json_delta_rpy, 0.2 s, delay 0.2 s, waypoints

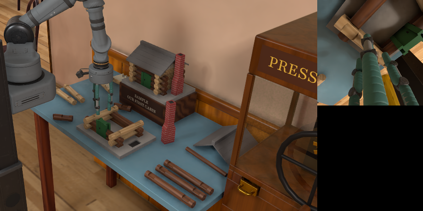R 387 -41 92, -1 0 -100, -4 -100 0, 54. Base. Camera -585 -1221 997, 65 57 -50, 69 -73 7

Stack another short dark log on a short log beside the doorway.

{"arm": {"position": {"x": -47.7, "y": 65.0, "z": 20.0}, "rotation": {"roll": 0.0, "pitch": -0.1, "yaw": -23.6}}}
